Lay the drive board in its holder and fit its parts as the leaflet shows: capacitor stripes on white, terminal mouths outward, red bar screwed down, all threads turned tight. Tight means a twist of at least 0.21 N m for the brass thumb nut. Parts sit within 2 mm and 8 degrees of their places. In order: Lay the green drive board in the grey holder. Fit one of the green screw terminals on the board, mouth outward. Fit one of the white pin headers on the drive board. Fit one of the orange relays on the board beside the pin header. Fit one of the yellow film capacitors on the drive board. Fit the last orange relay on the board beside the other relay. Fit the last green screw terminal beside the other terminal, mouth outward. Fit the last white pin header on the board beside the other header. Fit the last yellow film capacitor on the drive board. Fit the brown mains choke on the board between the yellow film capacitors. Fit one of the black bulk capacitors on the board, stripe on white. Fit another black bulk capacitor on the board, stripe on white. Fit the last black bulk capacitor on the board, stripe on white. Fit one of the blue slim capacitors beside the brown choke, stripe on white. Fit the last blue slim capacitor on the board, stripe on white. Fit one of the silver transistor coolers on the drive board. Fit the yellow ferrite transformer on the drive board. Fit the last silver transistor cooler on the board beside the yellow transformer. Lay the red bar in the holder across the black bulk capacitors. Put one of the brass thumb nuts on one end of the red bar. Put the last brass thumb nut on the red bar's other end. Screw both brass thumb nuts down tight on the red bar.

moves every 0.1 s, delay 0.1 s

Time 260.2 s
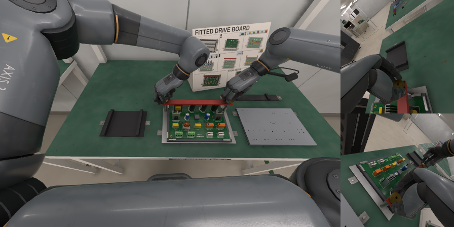C557 R570599330501600500403501475018t513530622i525565624m506563624r486542557e622530262 L495599331500600500596500529018t519470623i525435624m506435624r486457556e447518304 E497556

Lt498472488m500515494
hold
hold
hold
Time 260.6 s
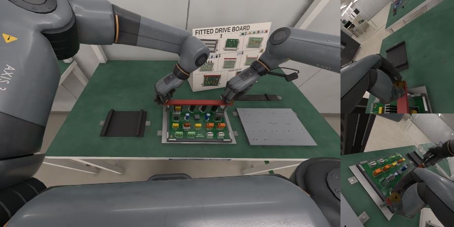C557 R570599330501600500405500470018t516529623i525566624m506562623r486542557e622530262 L495599331501600500594500534018t517470623i525435624m506435624r486457556e447519304 E497556

R500500499500501500500 L500500499500502500500
R500499499500507500500t507529489i499483495m500488495 L499500498500511500500
R500499500500513501500 L499501498500521501500t501470488m500516493
R500499500500516501500 L499501498500525501500
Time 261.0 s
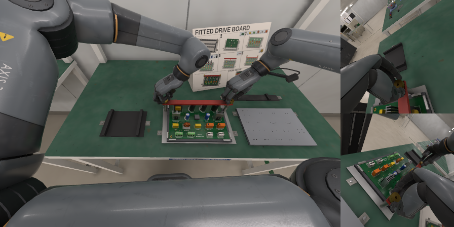C557 R570599330500600500402500479018t515529623i525565625m506563624r486542557e622529259 L495599331500600500598500518018t519470623i525435624m506436624r486457556e447517303 E497556

R500499500500516500500t509529488i499483494m500487494 L499501499500524500500
R499499500501510500500 L498501499500515500500
Lt497470487
R499499500500501500500 L499501500
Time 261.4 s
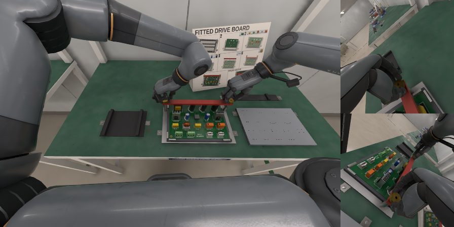C557 R570599330499600500400499494018t515529623i525565625m506563624r486542557e623528256 L495599330500600500600500496018t520470623i525435624m506436624r486457556e446515302 E497556

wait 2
Lt496470487
hold
Rt510530488
hold
